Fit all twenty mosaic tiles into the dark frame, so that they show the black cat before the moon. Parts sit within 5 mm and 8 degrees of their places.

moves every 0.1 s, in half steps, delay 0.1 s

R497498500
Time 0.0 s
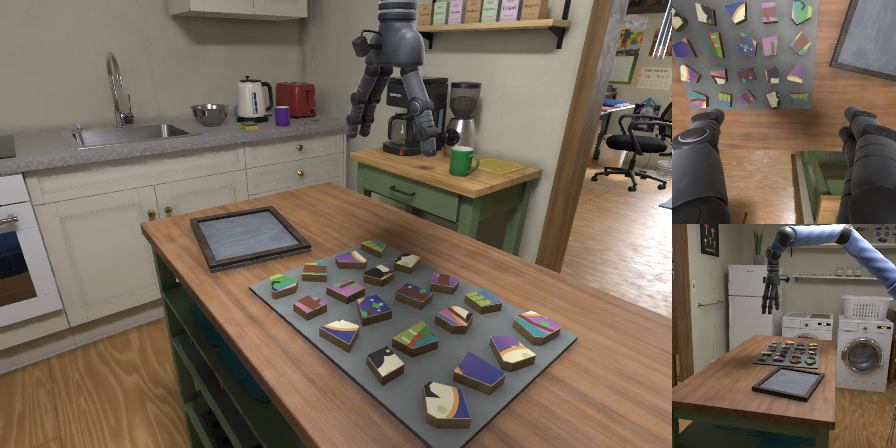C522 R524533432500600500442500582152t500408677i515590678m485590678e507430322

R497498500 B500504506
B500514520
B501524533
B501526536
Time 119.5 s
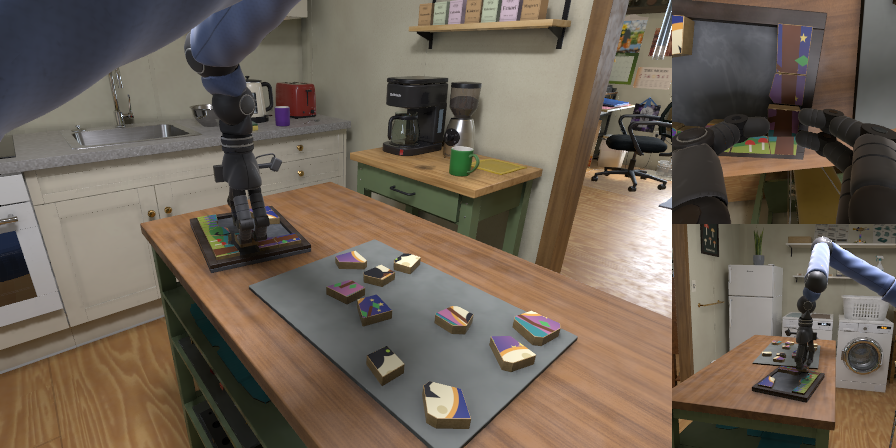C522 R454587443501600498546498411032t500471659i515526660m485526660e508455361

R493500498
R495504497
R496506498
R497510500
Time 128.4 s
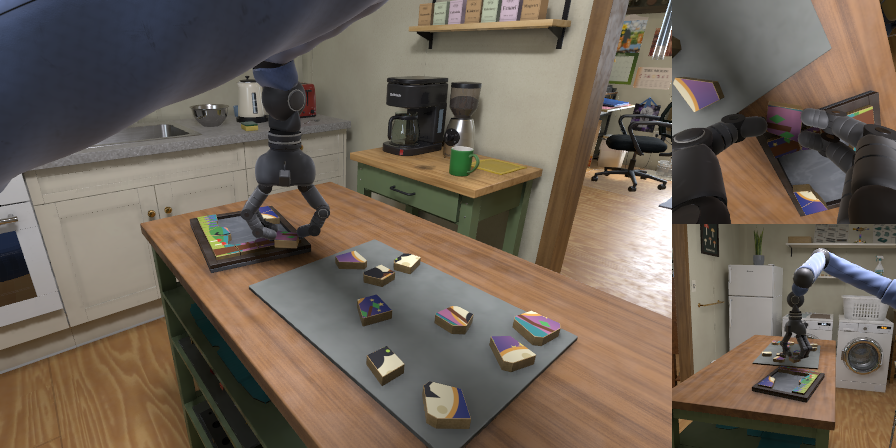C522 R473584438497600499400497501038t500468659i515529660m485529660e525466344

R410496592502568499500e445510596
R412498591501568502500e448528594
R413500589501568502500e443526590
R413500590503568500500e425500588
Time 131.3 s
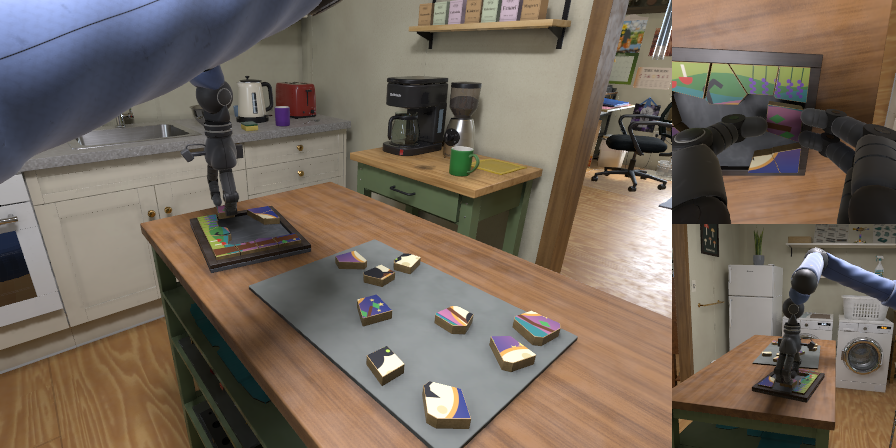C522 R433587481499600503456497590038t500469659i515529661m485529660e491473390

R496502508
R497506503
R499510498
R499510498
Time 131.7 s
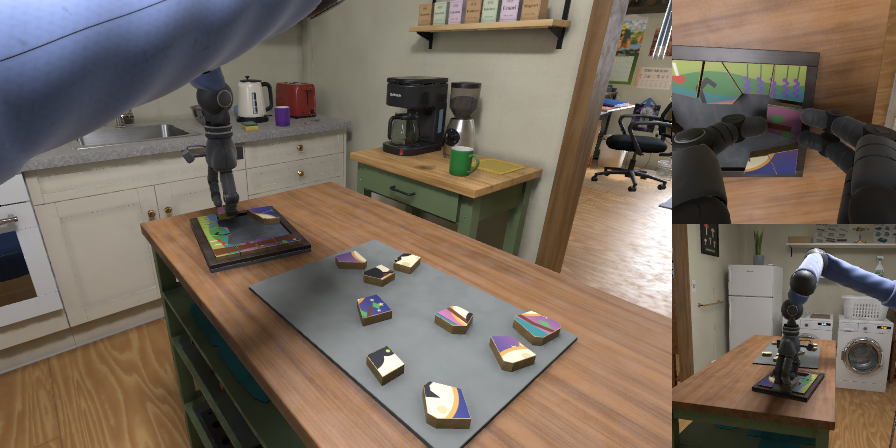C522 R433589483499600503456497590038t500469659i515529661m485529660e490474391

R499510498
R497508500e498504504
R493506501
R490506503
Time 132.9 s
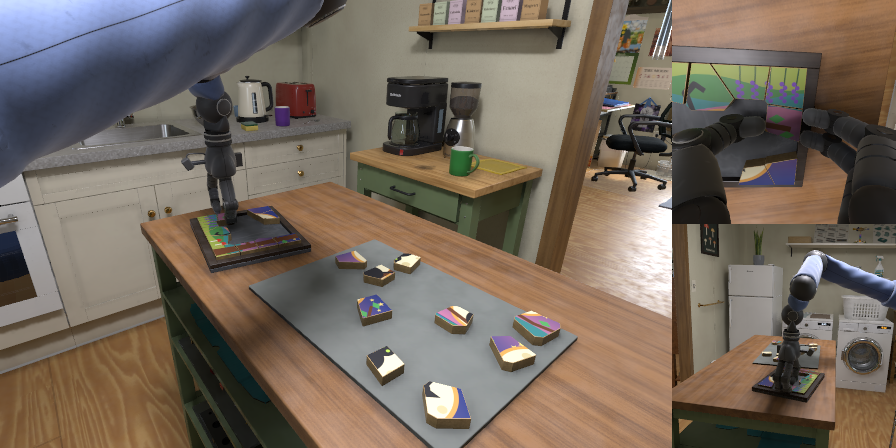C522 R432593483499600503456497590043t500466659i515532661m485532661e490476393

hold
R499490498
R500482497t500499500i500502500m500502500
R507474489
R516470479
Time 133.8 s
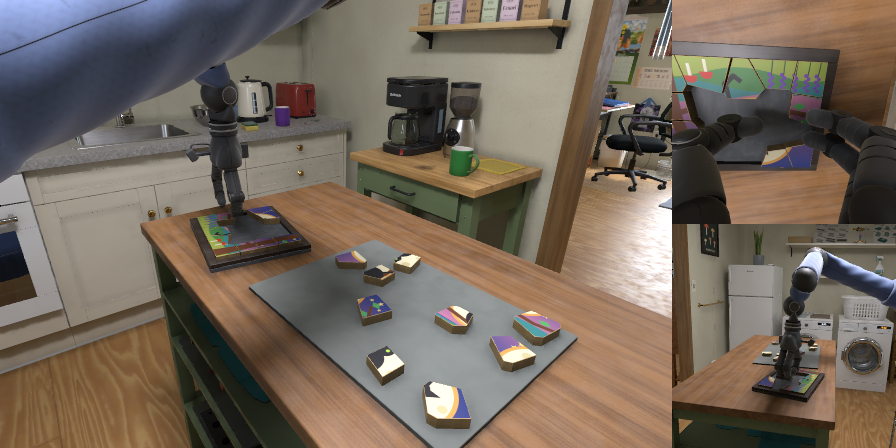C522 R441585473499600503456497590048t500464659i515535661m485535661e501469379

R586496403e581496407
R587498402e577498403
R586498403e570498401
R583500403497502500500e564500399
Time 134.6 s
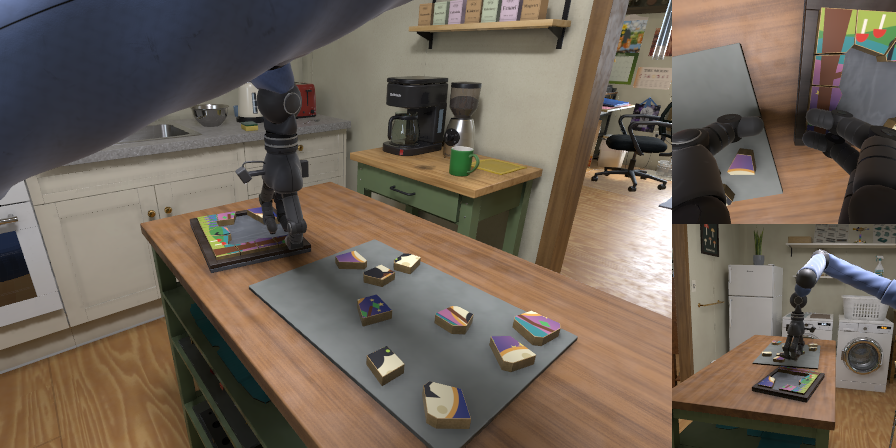C522 R477585433499600503457497590048t500464659i515535661m485535661e528468339

R584498405e539508385
R584498405e533510385
R586500403e530514380
R583502406e521512385
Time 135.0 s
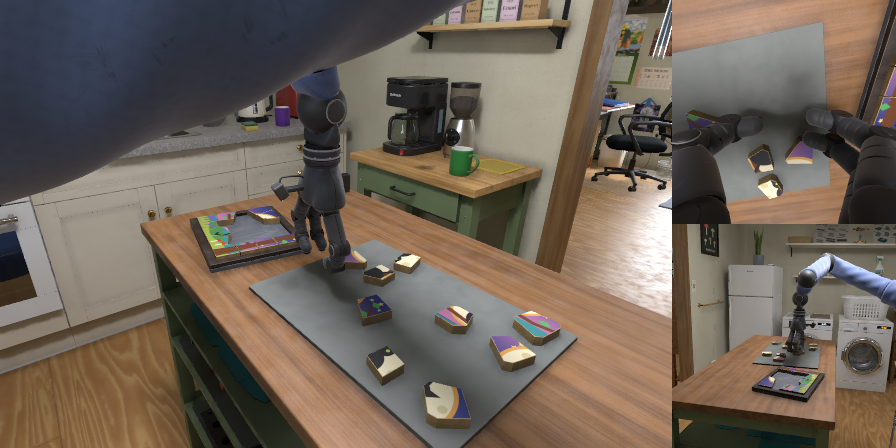C522 R496585412498600503457497590048t500464659i515535661m485535661e537469312

R570506419e505490407
R555508438e497484432
R537508458e500496453
R520510475
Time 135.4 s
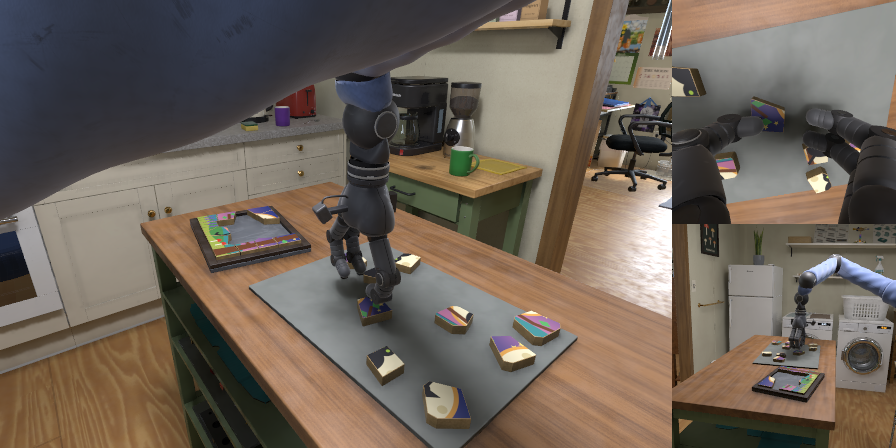C522 R512587394498600503457497590048t500464659i515535661m485535661e539468291

R508510488
R502508496
R497504500
R496502501
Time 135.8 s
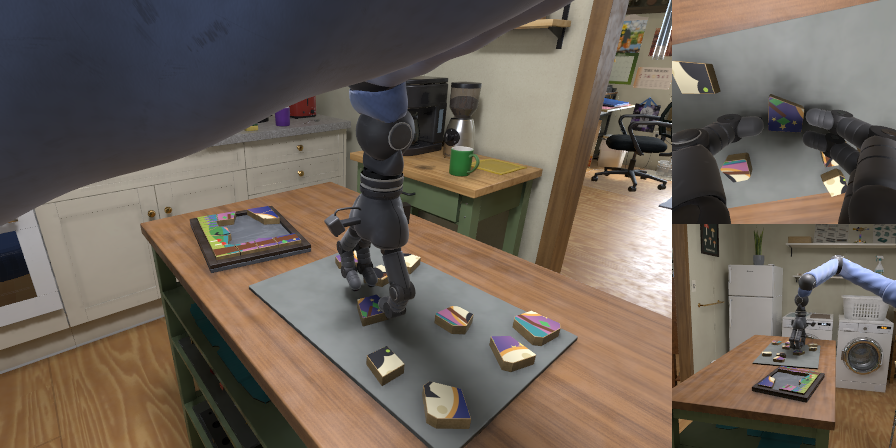C522 R516589390498600502457497590048t500464659i515535661m485535661e540470287

hold
hold
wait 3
R497496503
hold
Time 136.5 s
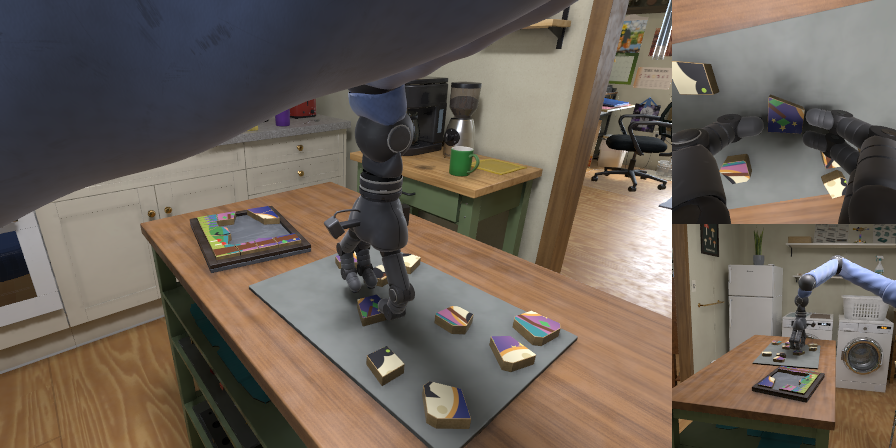C522 R516590390499600502457497590048t500464659i515535661m485535661e540470287

hold
hold
R500504503500498500500
R502512506500496500500
R502514506
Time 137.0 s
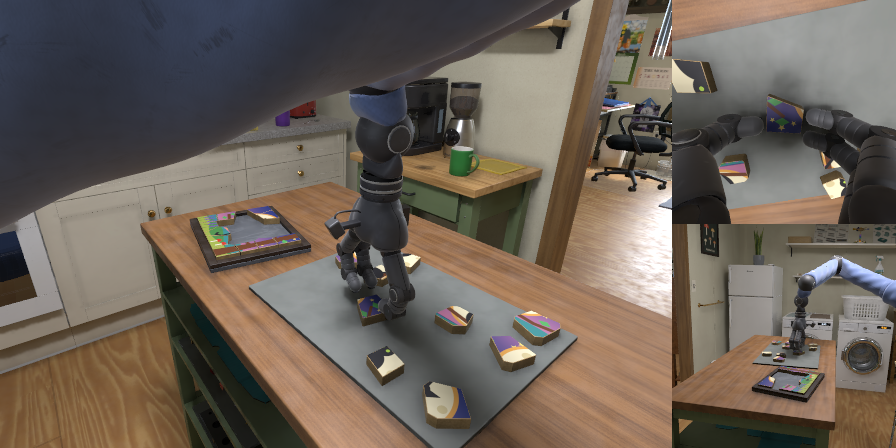C522 R516591391498600502456497590048t500464659i515535661m485535661e540470288

R500510503
R497506500
R496502498
hold
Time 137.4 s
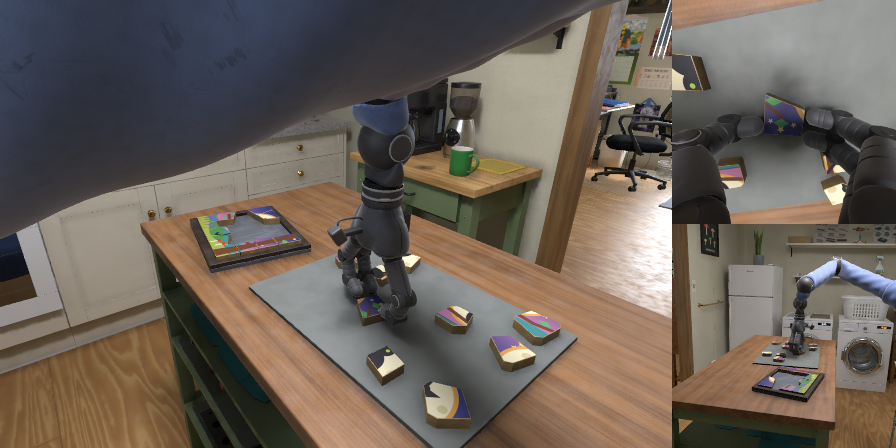C522 R516593391498600502455497589048t500464659i515535661m485535661e541472289

hold
Rt500504499i500495499m500495499
hold
Rt500504500
Rt500503500i500495500m500499500
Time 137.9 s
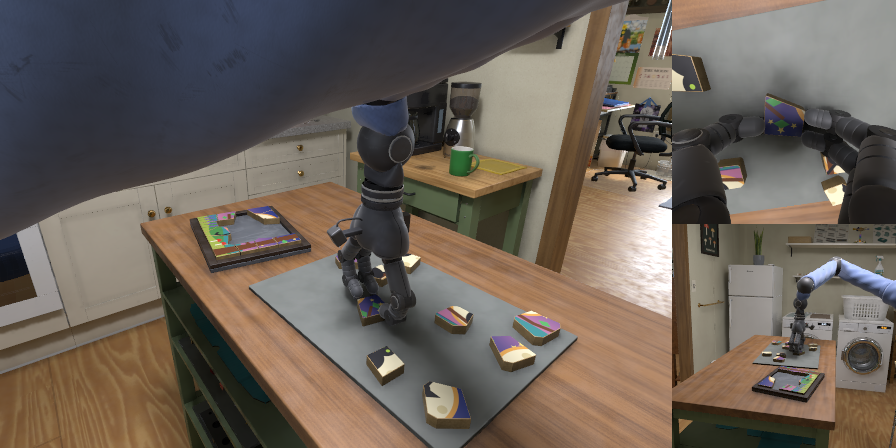C522 R516594391498600502455497589042t500467658i515532660m485532660e541472289

Ri500499500
Rt500505499i500497499m500497499
Rt500506498i500496498m500495499
hold
Rm500495498
hold
R496494501
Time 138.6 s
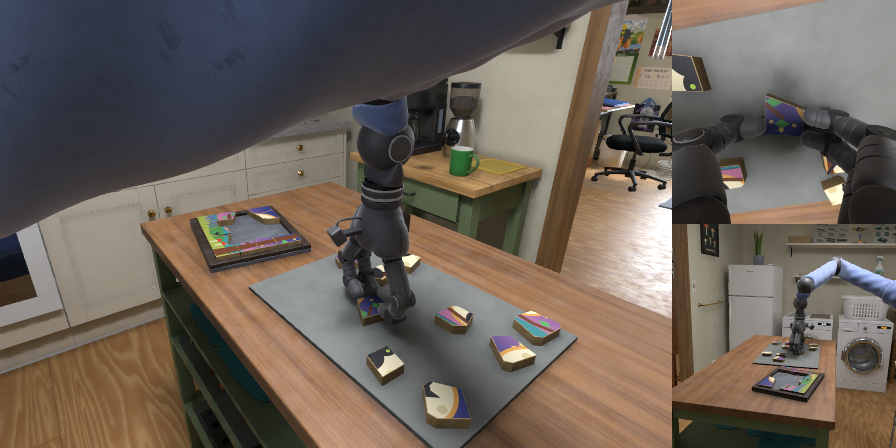C522 R516593391499600502455497589042t500467659i515532661m485532660e541472289

R496490501
R497490500
hold
hold
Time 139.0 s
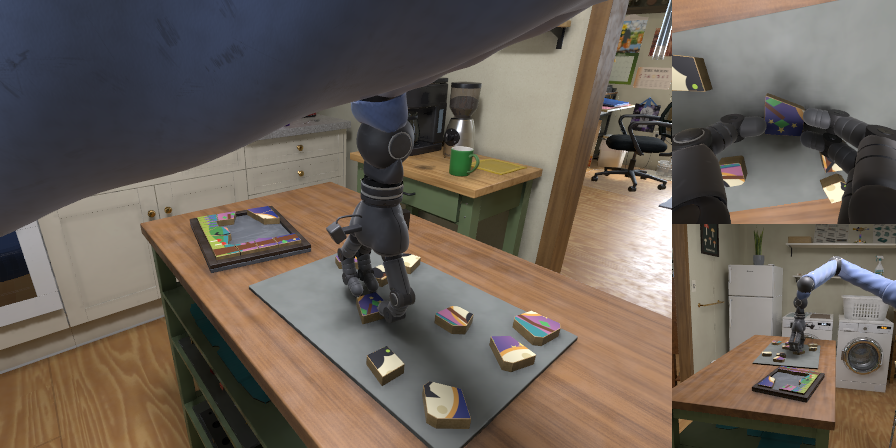C522 R516592391498600502455497589042t500467659i515532660m485532660e540471289

R498496501
hold
hold
R489478509
R483460520t500505498i500497499m500497499e490476516
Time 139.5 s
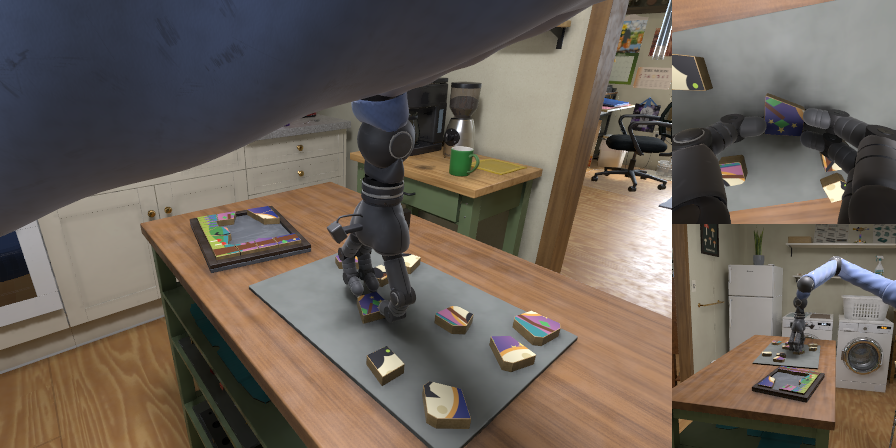C522 R516592391498600502455497589042t500467659i515532660m485532660e540471289

R471458540t500504498e487472537
R458468559500498500500i500498499m500498499e488480557
R447482577e486488583
R436490591t500503498e483492601
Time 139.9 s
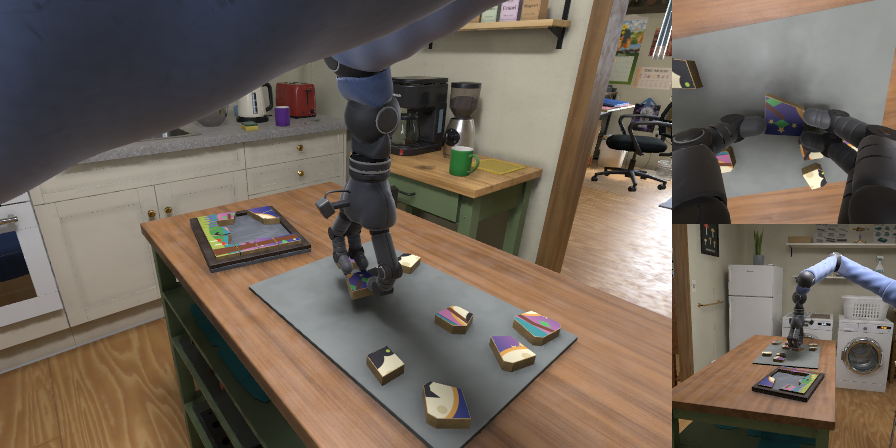C522 R511585399499600502455497589042t500467659i515532661m485532660e538466297

R431496598e480496609
R433496597500498500500e476500604
R433496597e472502603
R431496598e468504601
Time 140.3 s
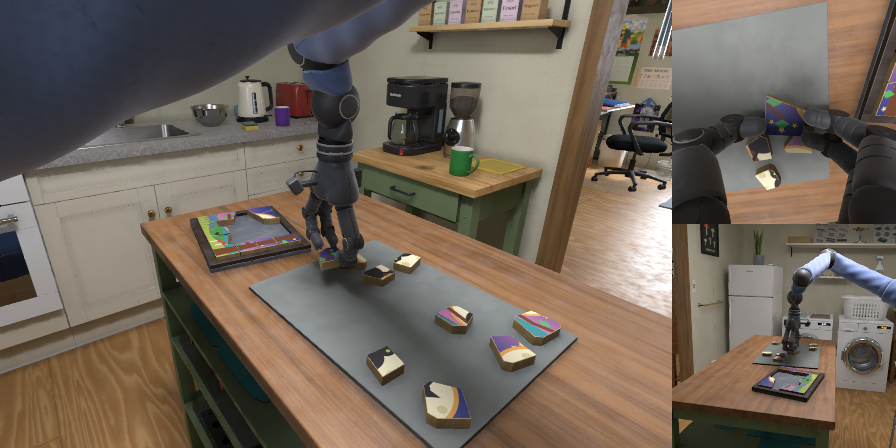C522 R497584420499600501454498589042t500467658i515532660m485532660e532463321

R431496598t500502499e463504602
R431498598502498499500e461508599
R431500598i500498499e455510599
R431502595e453512593
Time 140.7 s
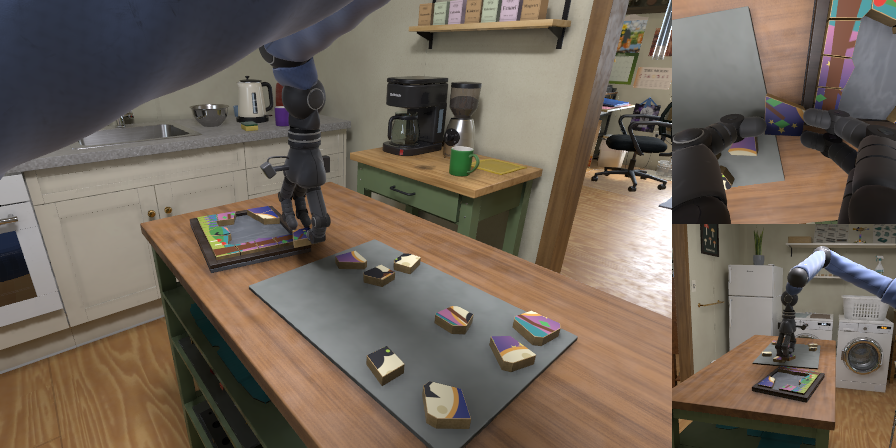C522 R483584441499600501453498588042t500467658i515532660m485532660e523463344

R442500583m500498500e458512578
R454502566503498500500e465512561
R468504543
R480506525
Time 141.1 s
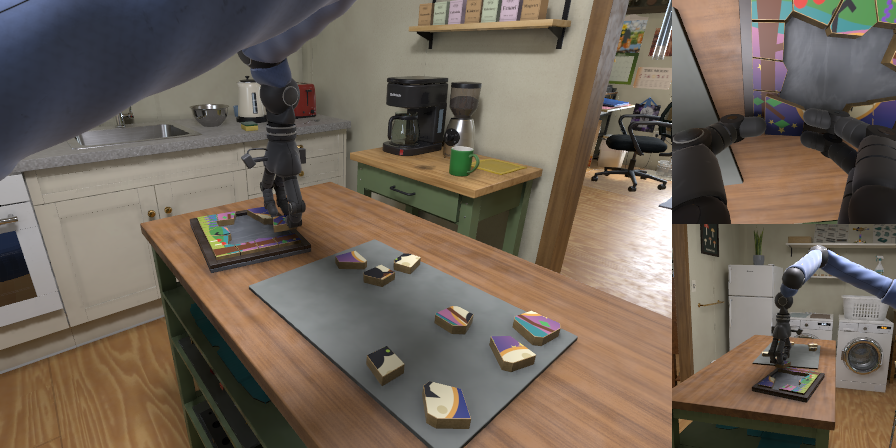C522 R471585460499600501453498588042t500467658i515532660m485532660e513465362

R491506511
R497506503
R497504500
R497502500
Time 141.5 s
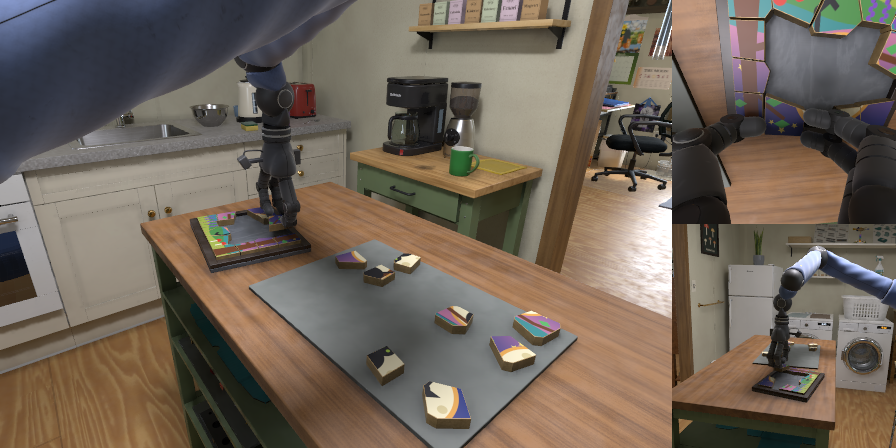C522 R468586463499600502452497588042t500467658i515532660m485532661e512467366

hold
hold
hold
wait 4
R497502500
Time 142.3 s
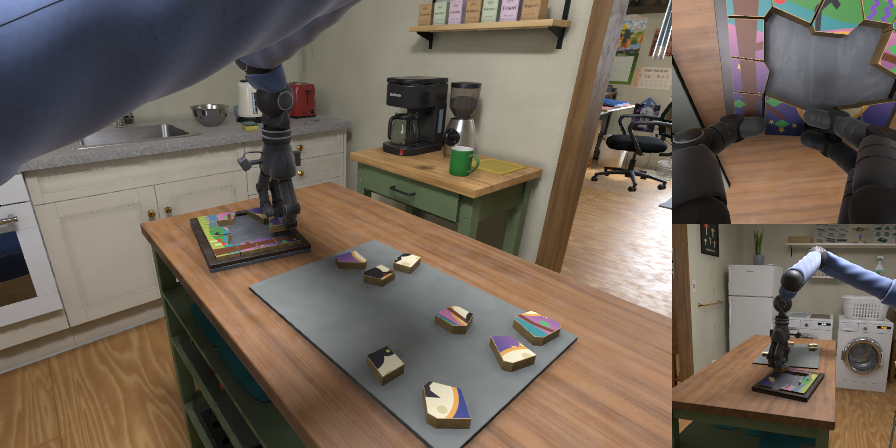C522 R468587463499600502452497588042t500467658i515532660m485532661e512467366

R499508498500502500500
R499510498
R497510500
R497510500
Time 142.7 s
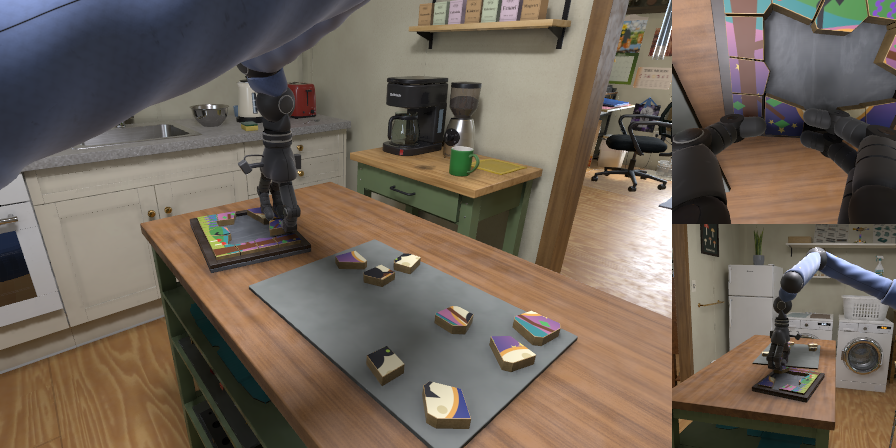C522 R468589463498600502453497588042t500467658i515532660m485532661e512468366

R497508500
R502508496
R506508495
R505506496
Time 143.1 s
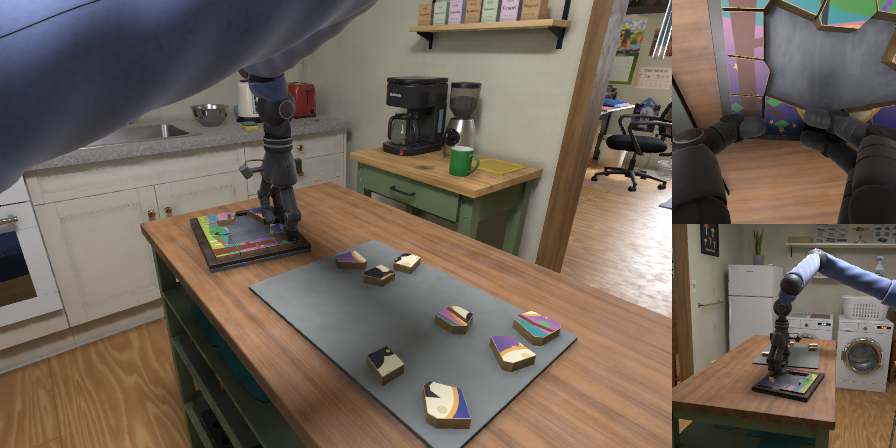C522 R469591462499600502453497588042t500467658i515532660m485532661e513470366

R499504498i500499499
Rt500501500i500499500m500499500
R497496500t500499500i500501500m500501500
Rt500497500i500502500m500502500
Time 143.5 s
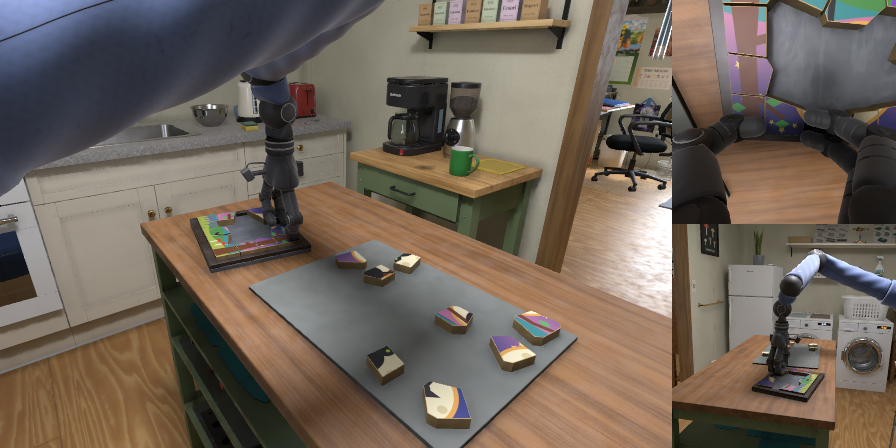C522 R470592462499600502453497588042t500467658i515532660m485532661e514471366

Rt500496501i500504502m500504501
Rt500497502
Ri500502501
Rt500499501
hold
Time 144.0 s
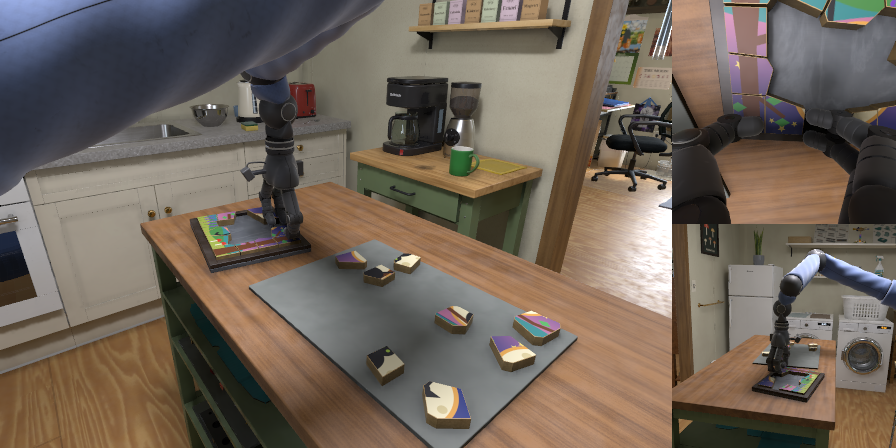C522 R470592462499600502453497588049t500464660i515536662m485536662e514470365

R497498500t500498501
R497492500
R499484498t500499500
R506476492500494500500t500501498i500499498m500499498e499482490
R516472481500488500500
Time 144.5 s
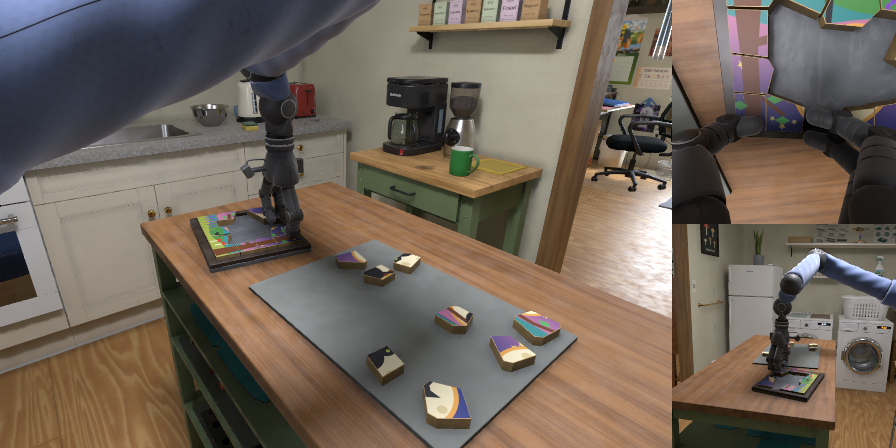C522 R470590462498600502452497588050t500463660i515536662m485536662e514470365

R533472464500478500500t500501499m500499499
R550476447500466500500
R569486430500454500500e533478427
R582494417499446498500e537476414
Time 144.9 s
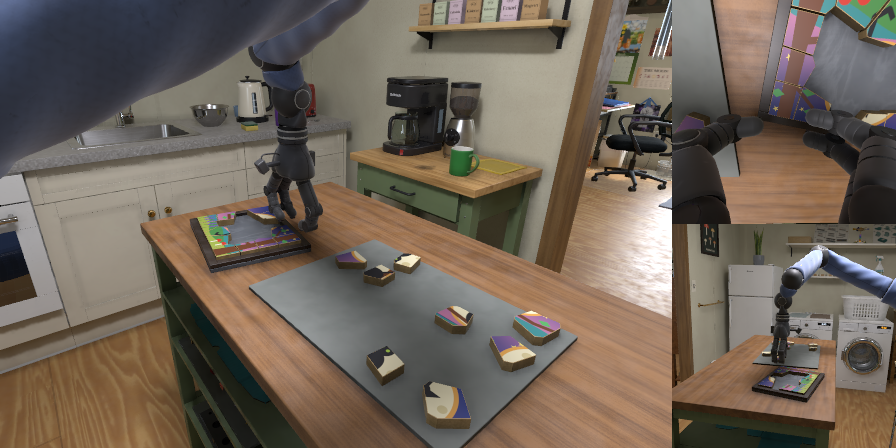C522 R479585453498600502435497576048t500464659i515535660m485535660e517464355

R587496410499442498500e537480405
R590496408499440498500e536482401
R591498409499440498500e530484406
R591496409499440498500e524486408
